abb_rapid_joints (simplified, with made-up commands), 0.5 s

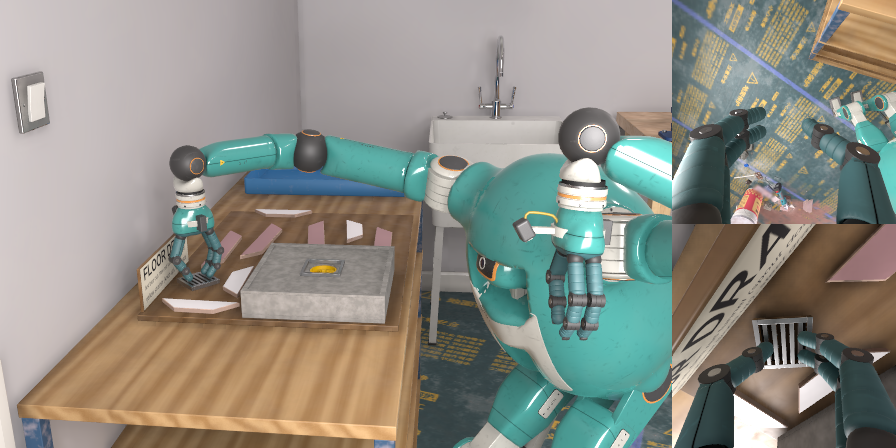R joints 115 77 -79 66 -80 93 4, 611 -411 36, -1 0 -100, -98 -20 1, 27, tips 0 -20 146, 12 23 147, -12 23 147. L joints 127 115 -60 119 -66 111 -74, 368 400 199, 13 8 -99, -38 -92 -12, 39, tips 0 29 145, 12 -28 147, -12 -28 147. Torso joints 345. Base. Camera 1040 1063 628, -44 -85 -31, -89 46 -2
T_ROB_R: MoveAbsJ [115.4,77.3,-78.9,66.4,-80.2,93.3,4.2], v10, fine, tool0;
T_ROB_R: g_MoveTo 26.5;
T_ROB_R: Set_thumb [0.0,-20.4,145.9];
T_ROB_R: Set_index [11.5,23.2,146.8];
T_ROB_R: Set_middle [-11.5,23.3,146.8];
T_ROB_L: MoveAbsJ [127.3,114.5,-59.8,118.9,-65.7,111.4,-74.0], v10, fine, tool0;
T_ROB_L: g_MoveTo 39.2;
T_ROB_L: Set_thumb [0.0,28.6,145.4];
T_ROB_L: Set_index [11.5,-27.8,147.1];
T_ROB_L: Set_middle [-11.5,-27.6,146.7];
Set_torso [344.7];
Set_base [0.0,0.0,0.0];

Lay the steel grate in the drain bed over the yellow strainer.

T_ROB_R: MoveAbsJ [117.2,77.7,-78.4,66.8,-80.5,95.3,4.7], v20, fine, tool0;
T_ROB_R: g_MoveTo 11.5;
T_ROB_R: Set_thumb [0.0,-5.4,139.7];
T_ROB_R: Set_index [11.5,8.8,142.7];
T_ROB_R: Set_middle [-11.5,8.9,142.7];
T_ROB_L: MoveAbsJ [127.3,114.7,-59.8,119.0,-65.6,111.4,-74.0], v10, fine, tool0;
T_ROB_L: g_MoveTo 39.3;
T_ROB_L: Set_thumb [0.0,29.2,146.1];
T_ROB_L: Set_index [11.5,-27.4,146.3];
T_ROB_L: Set_middle [-11.5,-28.2,146.7];
